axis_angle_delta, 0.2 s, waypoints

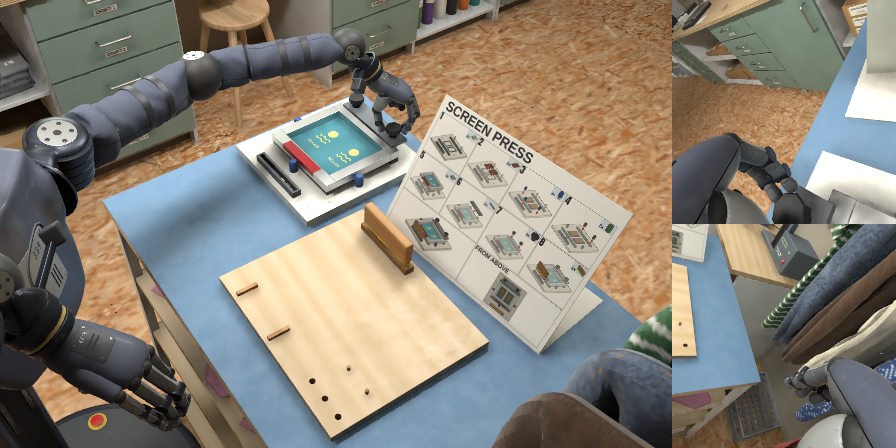R 362 -201 1199, 0 0 -100, 100 0 0, 96, tips 15 -12 123, 21 106 124, 4 106 125, -13 107 122, -28 104 102. L 601 660 949, 0 0 -100, -99 -16 0, 34, tips 15 -21 124, 24 -70 126, 6 -71 125, -10 -43 56, -22 -42 51. Base. Camera 659 -585 1933, -10 68 -72, 99 15 0

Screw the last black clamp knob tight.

right position: 0.0 0.0 0.0; thumb: 0.0 0.0 0.0
left position: 0.0 0.0 -0.1; rotation: 0.00 0.00 1.00 18.5; gripper: 4.1; thumb: 0.0 0.2 0.0; index: 0.0 -0.5 0.0; middle: 0.0 -0.4 0.0; ring: 0.0 0.2 0.4; little: 0.0 0.1 0.4
base: 0.0 0.0 0.0
